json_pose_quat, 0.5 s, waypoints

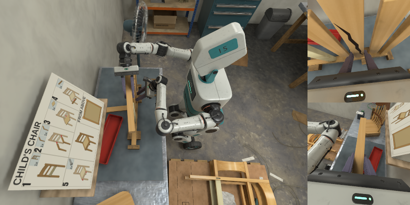R 543 114 1121, -5 72 -69, 100 7 1, 32. L 508 -17 887, 63 -3 -77, -5 -100 0, 41. Base. Camera 464 578 1897, -6 -47 -88, -100 6 4
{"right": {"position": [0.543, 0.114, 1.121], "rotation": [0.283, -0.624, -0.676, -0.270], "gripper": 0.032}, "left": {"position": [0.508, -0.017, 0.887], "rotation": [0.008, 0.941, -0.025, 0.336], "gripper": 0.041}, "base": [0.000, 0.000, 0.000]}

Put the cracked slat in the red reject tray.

{"right": {"position": [0.543, 0.114, 1.122], "gripper": 0.000}, "left": {"position": [0.448, 0.036, 0.934], "rotation": [0.049, 0.945, 0.046, 0.321], "gripper": 0.001}}
